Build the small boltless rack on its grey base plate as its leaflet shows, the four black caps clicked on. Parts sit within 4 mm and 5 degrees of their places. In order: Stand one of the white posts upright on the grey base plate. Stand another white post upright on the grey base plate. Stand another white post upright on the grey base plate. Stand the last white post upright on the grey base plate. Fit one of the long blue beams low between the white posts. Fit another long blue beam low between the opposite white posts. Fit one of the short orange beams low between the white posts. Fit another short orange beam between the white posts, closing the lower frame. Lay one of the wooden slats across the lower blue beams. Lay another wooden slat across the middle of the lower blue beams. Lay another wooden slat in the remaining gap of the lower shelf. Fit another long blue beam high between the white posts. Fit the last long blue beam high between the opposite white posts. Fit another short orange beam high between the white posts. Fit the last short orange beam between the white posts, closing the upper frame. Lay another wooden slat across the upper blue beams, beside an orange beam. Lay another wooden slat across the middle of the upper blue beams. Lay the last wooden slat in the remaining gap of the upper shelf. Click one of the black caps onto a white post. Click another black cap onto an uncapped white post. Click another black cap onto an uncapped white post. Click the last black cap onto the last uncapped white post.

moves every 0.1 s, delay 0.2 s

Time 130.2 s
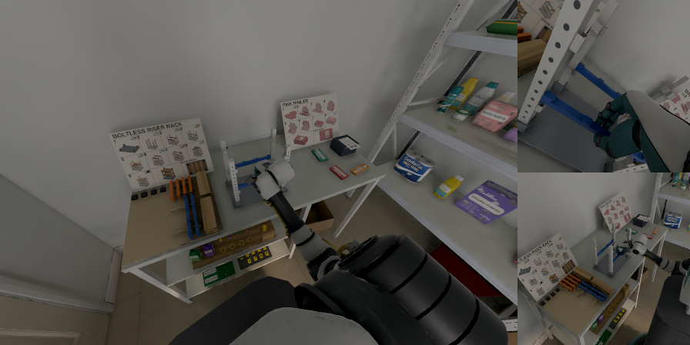C545 R505644380494598518463481591007t515534624i524556625m507557625r489543556l478542551e551631283

R500499497498500499500
R498499500493500497500
R497500504489500495500
R497502506486500494500
R497502506486500494500
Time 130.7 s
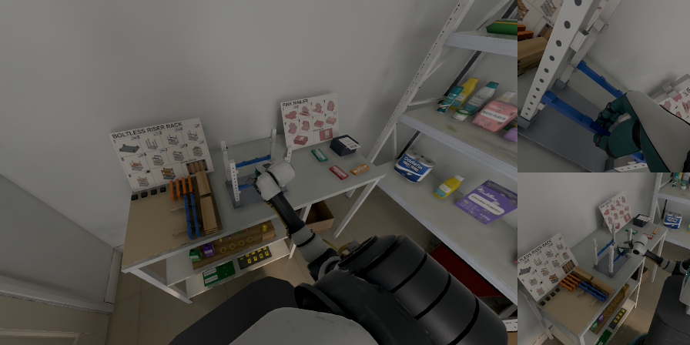C545 R505645379496599513463486592007t515535624i524557625m507557625r489543556l478542551e549631286

R497502505487500495500
R497501503490500496500
hold
hold
hold
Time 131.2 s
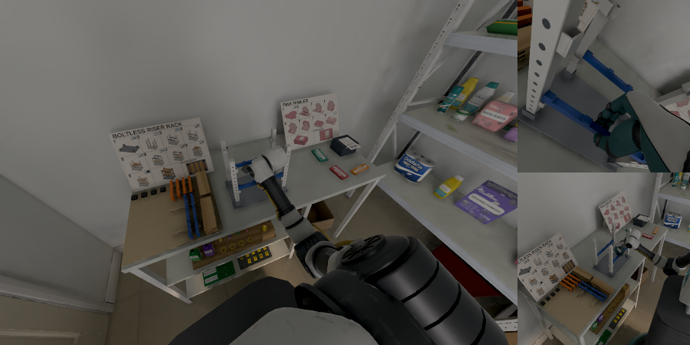C545 R504647381504600493462508592007t515535624i524557625m507557625r489543556l478542551e542627295

hold
Rt502513496i499494498m499493497
R500499498t501505499i500498499m499497499
Rt500499500i500501500m500501500
R500497498t500497500i500503500m500503500
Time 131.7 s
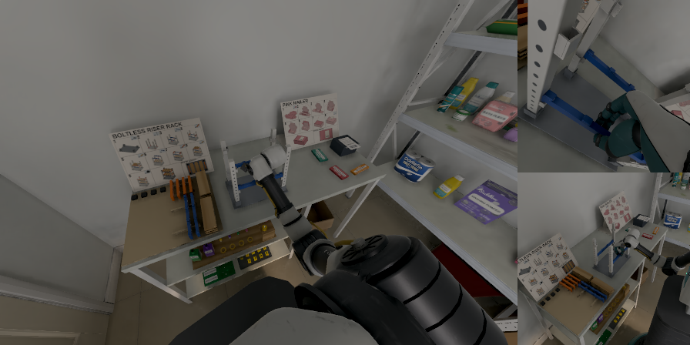C545 R504647381505600493462508592008t515534624i524557625m507557625r489543556l478542551e541627295

R499490498t500495500i500505500m501505500
R499481499
R500471499500498499500t500499500i500503500m500503500r500499502l500499501
R501465500501495498500m499502500r500498504l501498505
R503462500501490497500i500501500r500499503l500499503
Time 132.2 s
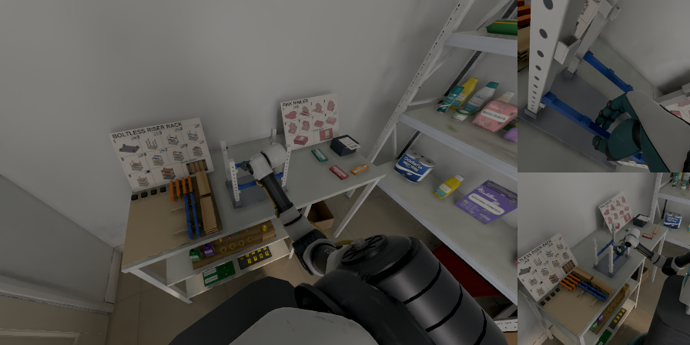C545 R504641380505600493462508592018t515529624i524563625m508563626r490542557l478542551e541626297

R504461501502486496500r500499506l501499505
R506462501502483495500l501499504
R506463500502482494500r500499505
R506465499502482494500r500500502
R506466499502481494500r500500502l500500501
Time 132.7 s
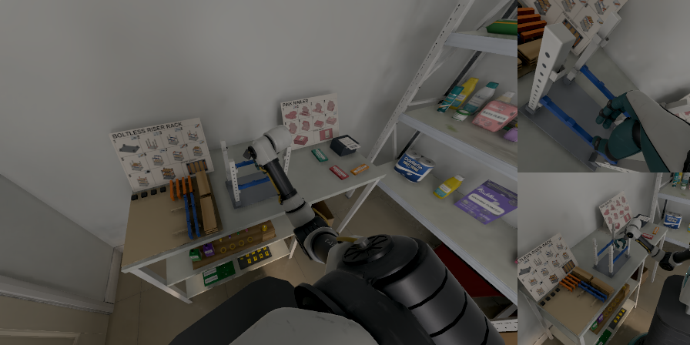C545 R507626381512599497446509584019t515530624i524564625m507564626r490540564l479540558e544620306

R507468499502482494500
R507469499503482494500
R505472499503484495500
R505476499502486496500
R503485498501492498500
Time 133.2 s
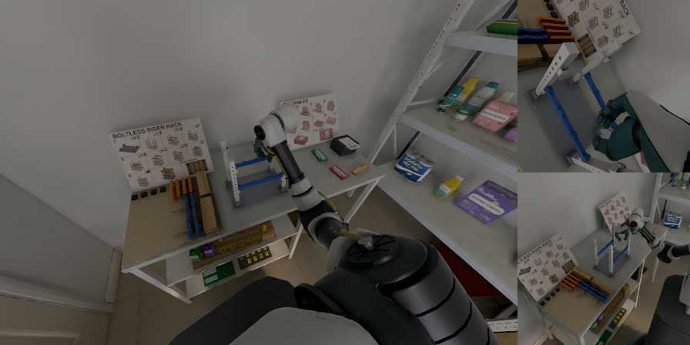C545 R511610382522597507423513562019t515530624i524564625m507564626r490540566l478539559e547613314

R501493498
hold
R499498499500500500500
hold
B500500503
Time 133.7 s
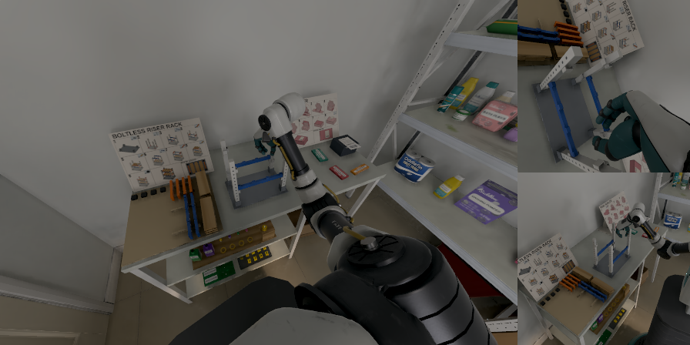C545 R511607382523597510419514557019t515530624i524564625m507564626r490540566l478539559e548611316

B502500511
B504500524
B506501537
B508501548
B510502558
B511502567
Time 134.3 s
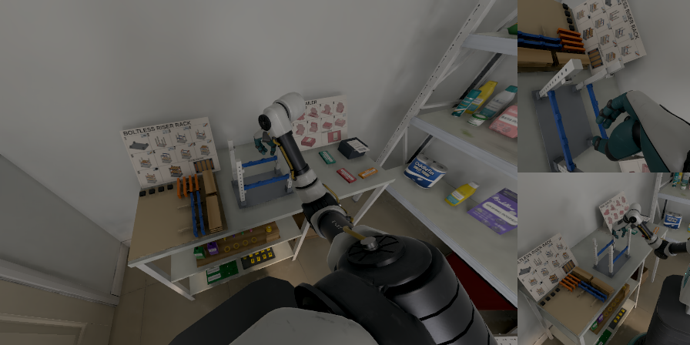C545 R511607382523597510419513557019t515530624i524564625m507564626r490540566l478539559e546611318

B512502574
B513502579
B514502582
B514502582
B513502579
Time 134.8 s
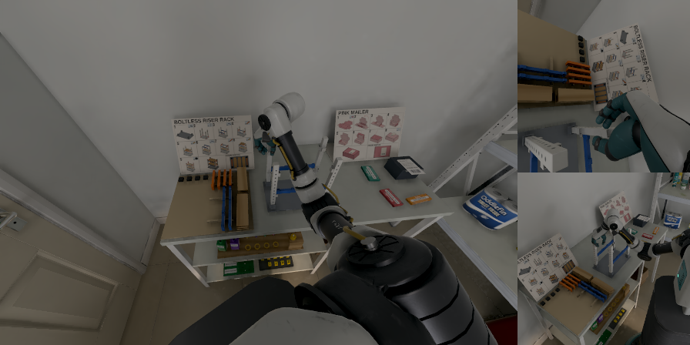C545 R511607382523597510419514557019t515530624i524564625m507564626r490540566l478539559e548611316

B512502574
B511502569
B510502560
B508502550
B506501539
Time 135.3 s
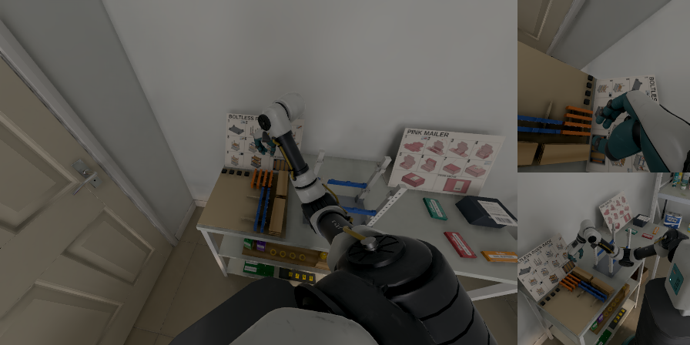C545 R512607382523597509419514557019t515530624i524564625m507564626r490540566l478539559e549611316

B504500527
B503500513
hold
hold
hold
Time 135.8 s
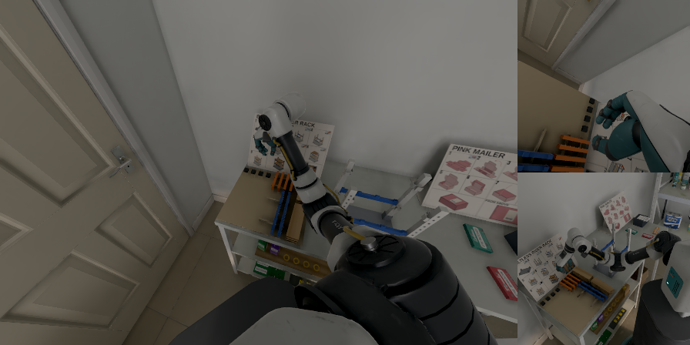C545 R512607382523597510419514557019t515530624i524564625m507564626r490540566l478539559e549610316

hold
hold
R502511507498497499500
R505525516496495499500
R509540523495492499500
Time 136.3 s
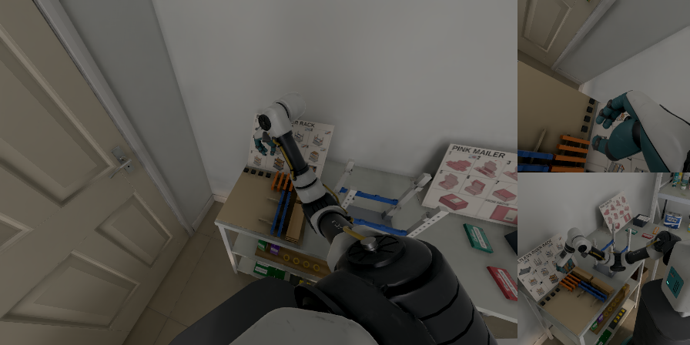C545 R511607382523597510419514557019t515530624i524564625m507564626r490540566l478539559e549610316

R510546526495491500500
R513551526494490500500
R514552525495490501500
R515554523495491501500
R515554520497491501500
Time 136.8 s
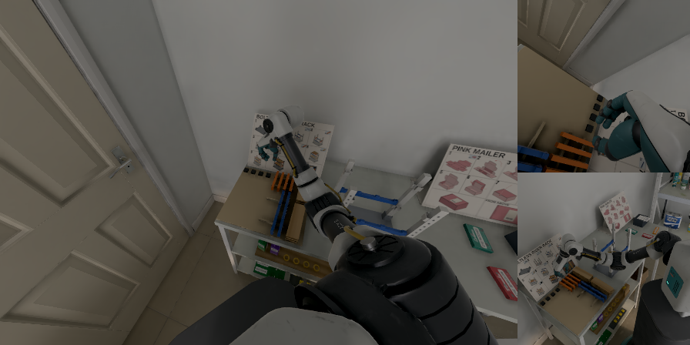C545 R516627393523597503412519543019t515530624i524564625m507564626r490540566l478539559e550609317

R513552514498493501500
R511548509499494502500
R507541504
R503532501500498501500
R500518499
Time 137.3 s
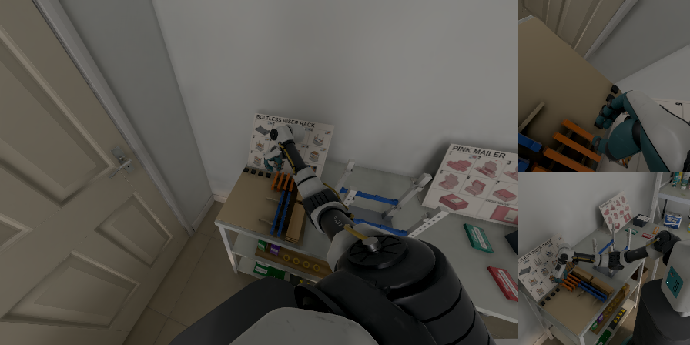C545 R523655401520598500407519531019t515530624i524564625m507564626r490540566l478539559e548608318

hold
hold
hold
hold
hold
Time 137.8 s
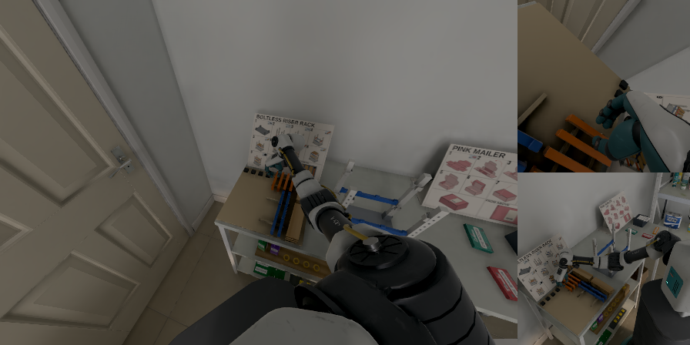C545 R523660402520598501407519530019t515530624i524564625m507564626r490540566l478539559e547608318

R500497499
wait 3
R500503497
R499509496
R499516496
R499517498
R499516498
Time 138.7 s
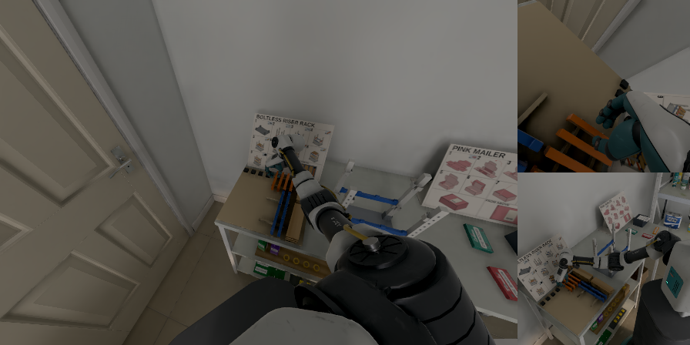C545 R523662401520598501407519530019t515530624i524564625m507564626r490540566l478539559e546609318

R499512498t500505500i500495500m500494500
R500508498
R500504499t500505500i500495500m500494500
Ri500495500
Rt500503499i499498500m499498499
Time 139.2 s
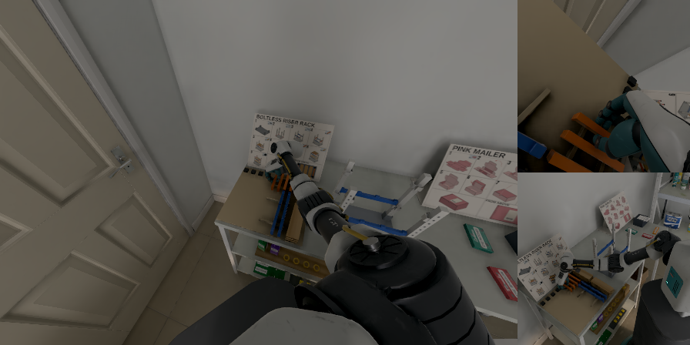C545 R523669401520598501407519530010t515533625i524559626m507559626r490540566l478539559e545609318

Rt501511496i499496498m499495497r500500498l501500499
Rt501517494i498494497m499493496r500500497l501500497
Rt502518494i499493497m500492496
R500496498i499492497r500500497l501500497
R500488498r500500497
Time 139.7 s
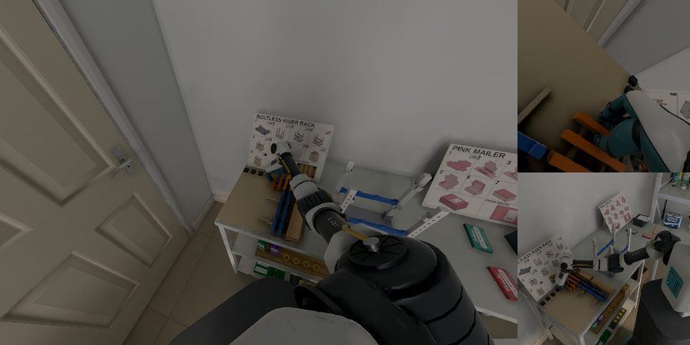C545 R523669401520598501407519530007t515535624i523558625m506558625r490540564l479539557e544609318

R500479498l500500498
R501468499500499500500r500500497l500500498
R502461500499499500500
R505453503498497502500r500501497l500501498
R509448505498496504500
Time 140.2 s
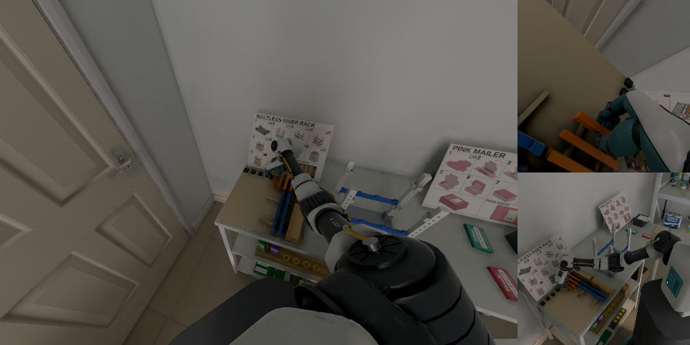C545 R523660401520598501406519530007t515535624i524558625m507558625r490540559l479540554e547608318

R514443506498495505500
R516443506497494506500r500501498l500501499
R518442504497493507500
R519444502498493507500
R522444499499493507500r500502499
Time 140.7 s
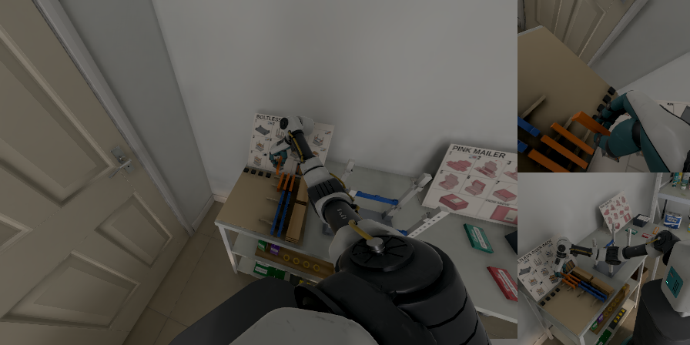C545 R529635404512599498403512521007t515536624i524558625m507558625r490541557l478541551e553597325

R524445496499493508500
R527447492500493509500
R529448489501494509500
R529450486502494508500
R529452484502494508500
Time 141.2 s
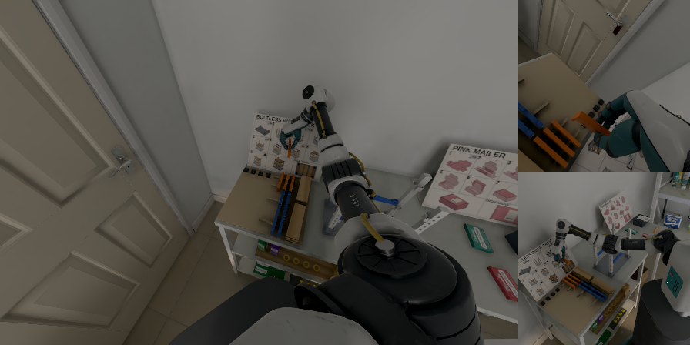C545 R540610403499600498400499509007t515536624i524558625m507558625r490543556l478541551e564584329

R526456484502494507500
R522462485502495506500
R513476489501497504500
hold
hold
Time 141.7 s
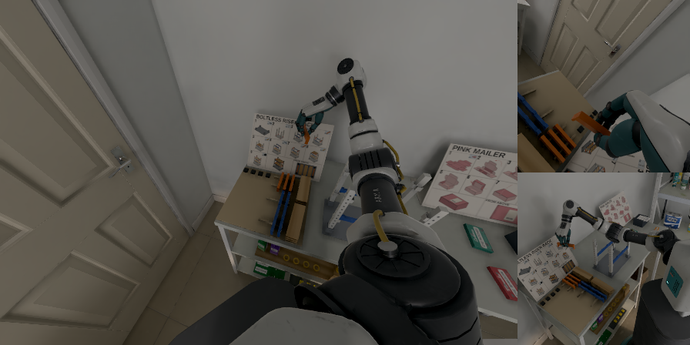C545 R551593398489599501401489501007t515536624i524558625m507558625r490543556l478541551e576575327

hold
hold
hold
hold
R499499497
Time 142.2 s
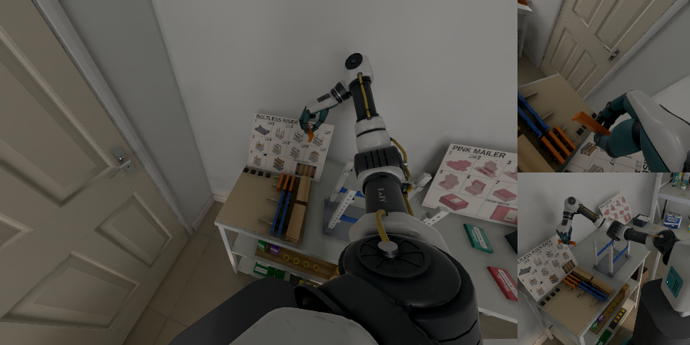C545 R551592397488599501401488501007t515536624i524558625m507558625r490543556l478541551e577575326

hold
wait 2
B500500499
B499498492
B496495480
B493492464
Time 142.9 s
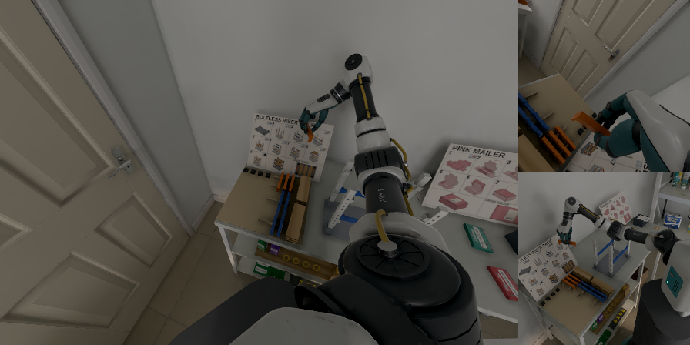C545 R551592397488599501401488501007t515536624i524558625m507558625r490543556l478541551e577576327

B491489450
B489486438
B487484431
B486484425
B486484422
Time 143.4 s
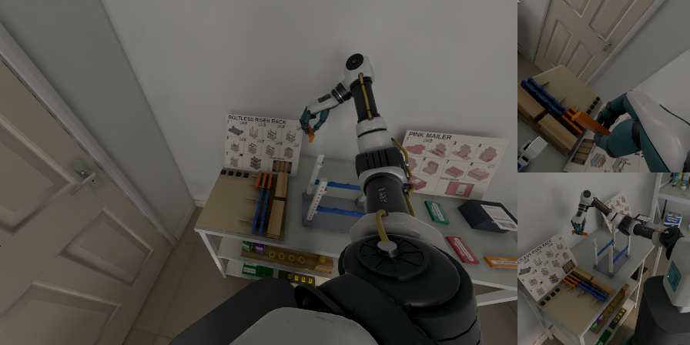C545 R552592397488599501401488501007t515536624i524558625m507558625r490543556l478541551e577575326

B486484424
B487485430
B489486439
B491489448
B493492463
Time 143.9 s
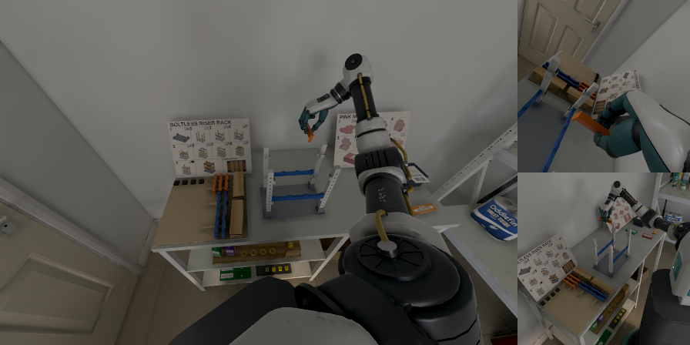C545 R551592397488599501401488501007t515536624i524558625m507558625r490543556l478541551e576576326

B496495477
hold
hold
hold
hold
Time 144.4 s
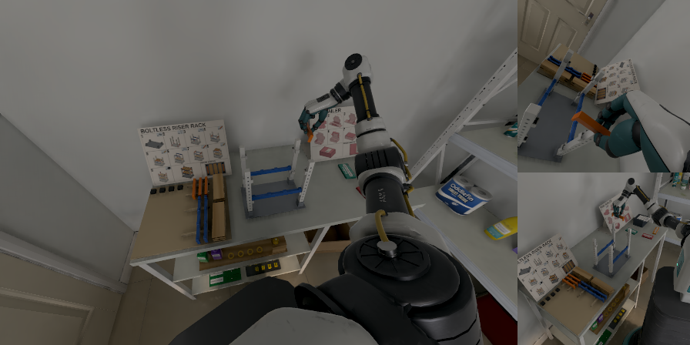C545 R551592397488599501401488501007t515536624i524558625m507558625r490543556l478541551e576576326

hold
hold
hold
hold
hold
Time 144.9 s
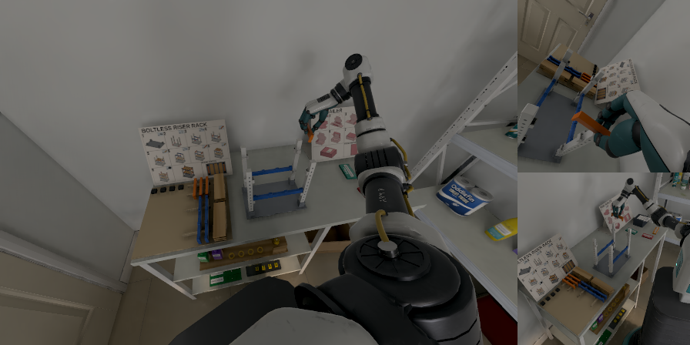C545 R551592397488599501401488501007t515536624i524558625m507558625r490543556l478541551e577575326

R505511494500498501500
R512524490500495502500
R518538486501493502500
R518543484501492503500
R515548483502492503500
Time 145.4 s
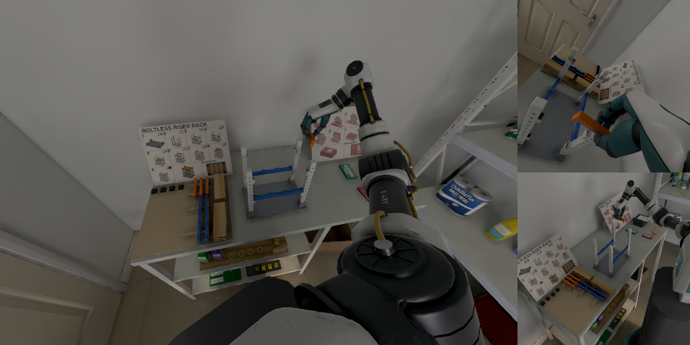C545 R556602394486599500401486494007t515536624i524558625m507558625r490543556l478541551e581577323

R511549484502493504500
R506551484502494504500
R502551484502495503500
R498550485502495503500
R494546487502496502500
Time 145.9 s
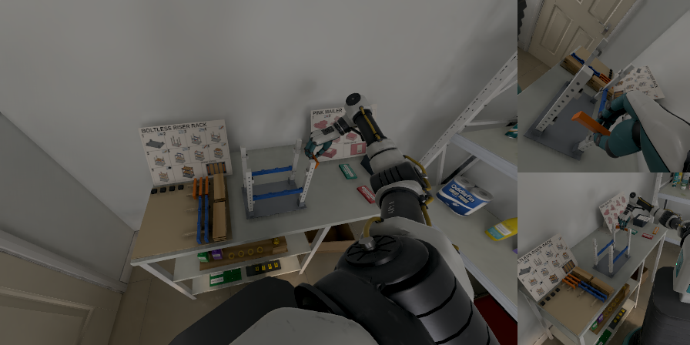C545 R560624388480598501403481484007t515536624i524558625m507558625r490543556l478541551e588583316

R490537490
R489529493501499500500
R492515496
hold
hold
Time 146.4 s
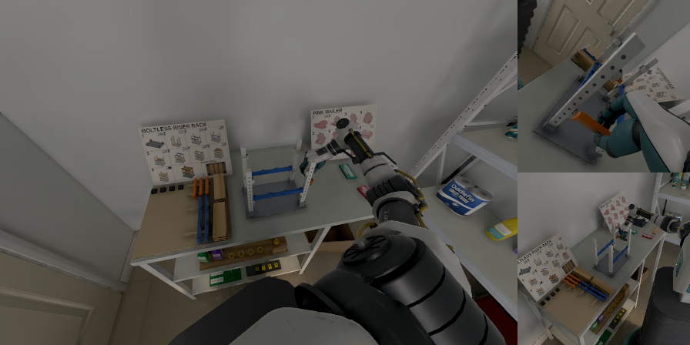C545 R556642385478598502404479480007t515536624i524558625m507558625r490543556l478541551e586590313

R499498498
hold
R498498499500501500500
R495498499501503498500
R493498499501505498500
R494498497501505498500
R495498497500506500500
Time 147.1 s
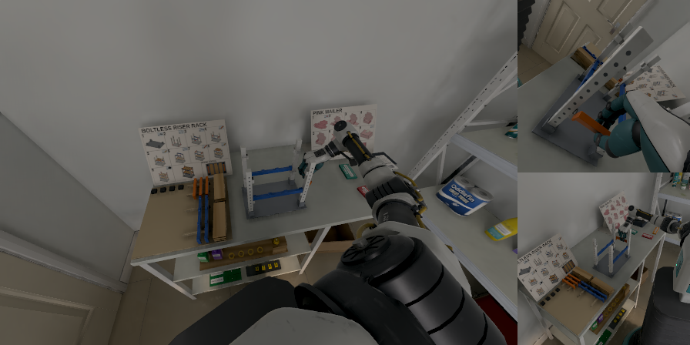C545 R555642385480598504403481483007t515536624i524558625m507558625r490543556l478541551e588590312

R494498497500506500500
R495498497500505500500
R496498496500503500500
R497498494500502500500
R497498494
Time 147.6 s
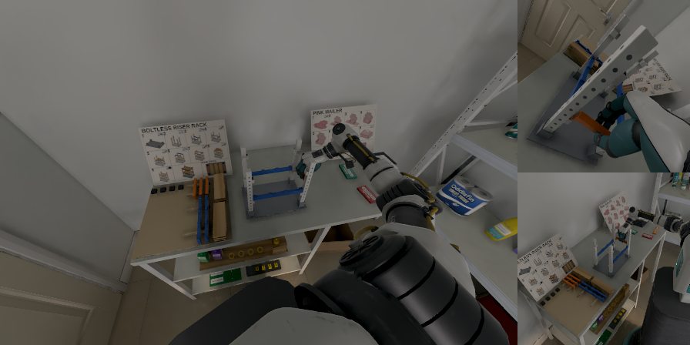C545 R553642384481598505402481491007t515536624i524558625m507558625r490543556l478541551e592588309

R497498495
R496499497501498500500
R495499498500497500500
R494499498500496500500
R494499499500494500500
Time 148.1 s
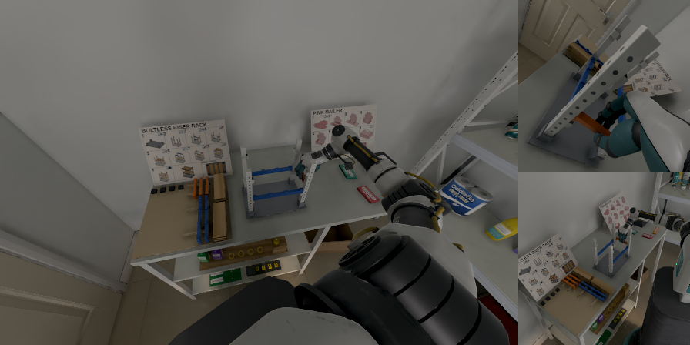C545 R551642383481598505402481490007t515536624i524558625m507558625r490543556l478541551e593588308

R494499500500491500500
R495499500500492500500
R496499500500495500500
hold
R499498498
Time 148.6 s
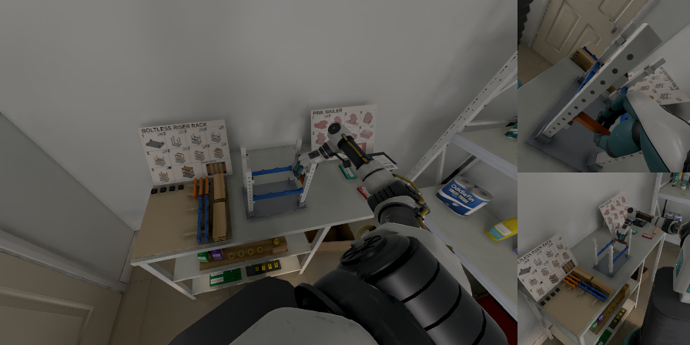C545 R550643383480598503404481480007t515536624i524558625m507558625r490543556l478541551e588592311

hold
hold
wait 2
R500500499
R500502499
R500504498
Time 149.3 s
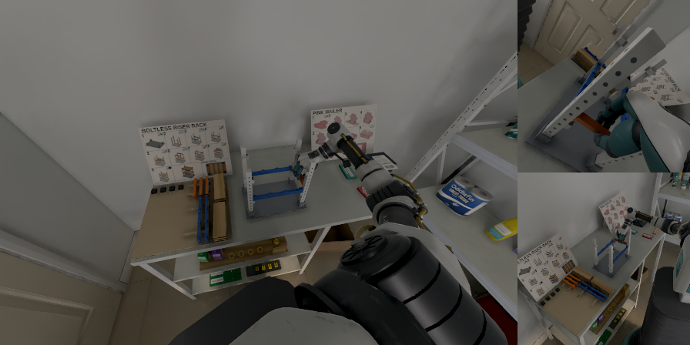C545 R550643383480598503404481479007t515536624i524558625m507558625r490543556l478541551e587592311

R499503498i498491497m499493497
R501502498
R502500499
R503500499
R503500500500500499500
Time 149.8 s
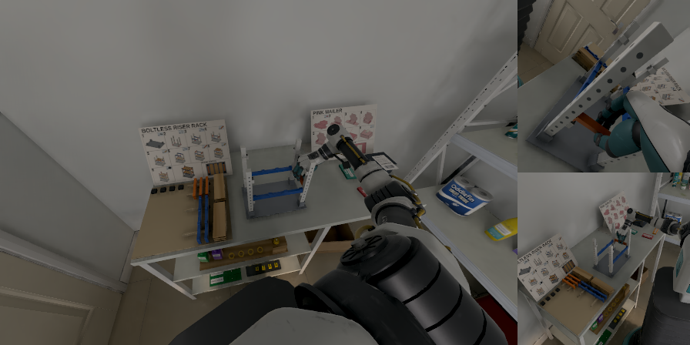C545 R550644383480598503404481479007t515535624i524558625m506558625r490543556l478541551e587593311

R499500499501500494500
R496500498502500489500
R494501497503500486500
R493501497503500486500
R493502497503500486500
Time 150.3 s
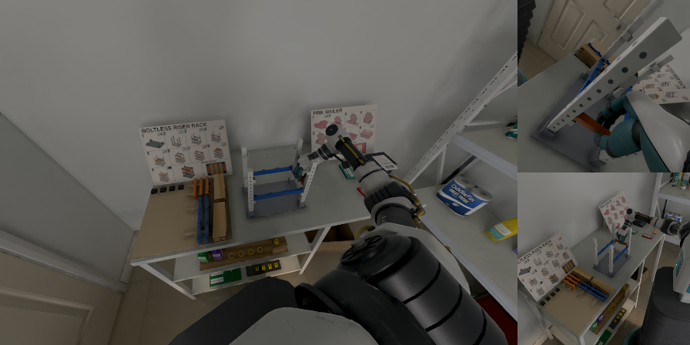C545 R550646383491599505403492479007t515536624i524558625m506558625r490543556l478541551e587594310

R493502498503500487500
R496501498
hold
hold
hold
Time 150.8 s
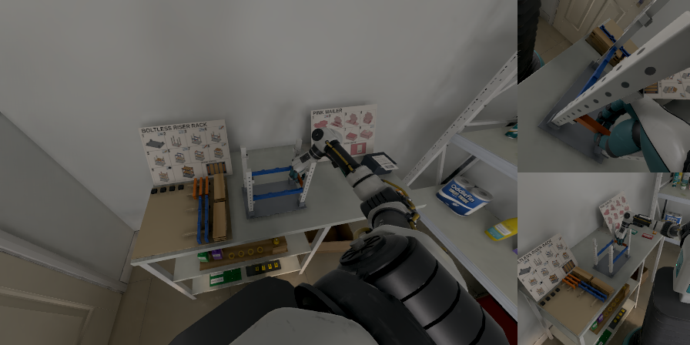C545 R549647383507599509403509479007t515536624i524558625m506558625r490543556l478541551e585597309

R500499498t501508497i499495498m500496498
R500499498500500499500t501500500i500500501m500499500
Rt500498500i500502500m500502500
R499497498t500496500i500504500m500504500
R499490498i500504500m500505500
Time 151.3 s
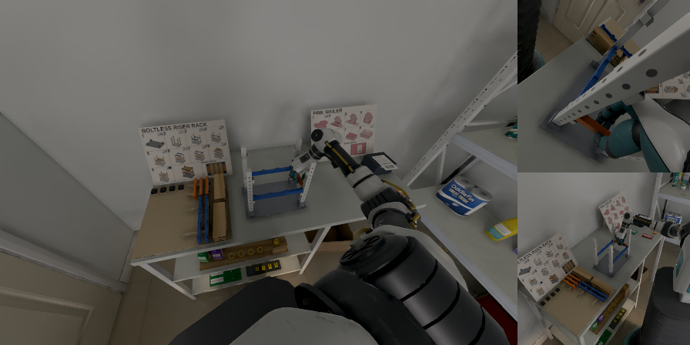C545 R549647383508599509403509479011t515533624i524559626m507559626r490543556l478541551e585597309

R499481498i500504500
R494473499501500501500r500499502l500499504
R486469499501501502500t500499500r500498506l500499503
R477469501503504503500r500499504l501498506
R471470505504507505500r500499506
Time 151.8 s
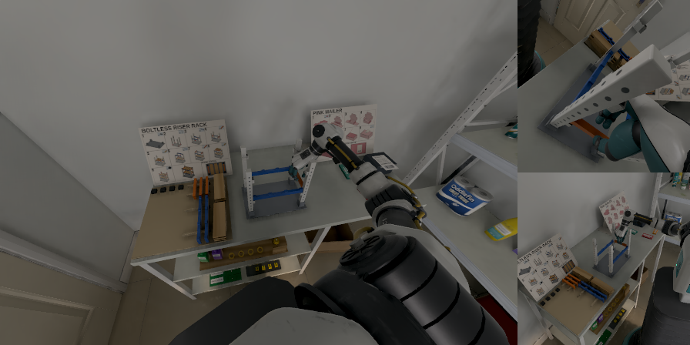C545 R546638382506599509402508480018t515531624i524564626m507564626r490541560l478540554e588593310

R470470512505509506500r500499505l501499504
R470470518506511508500r500498503
R472469524507513509500r500500502l500500501
R475468527508513509500r500500501
R479468528508513509500
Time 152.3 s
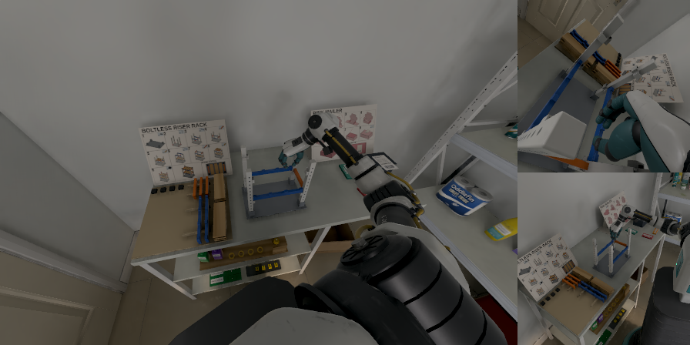C545 R532624391497598518400498497019t515530624i524564626m507564626r490540565l479539559e585593312

R482469527507513509500
R485471526507513509500
R488474523506511508500
R493483515504507505500
R496491506
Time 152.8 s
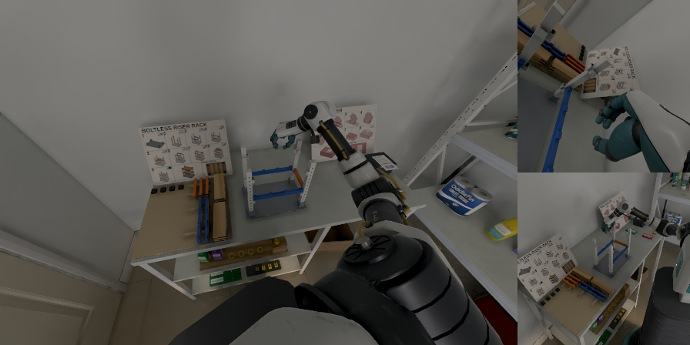C545 R525612403489595529402484515019t515530624i524564626m507564626r490540566l479539559e579594316

hold
hold
hold
B500500503
B501502514
B502504529
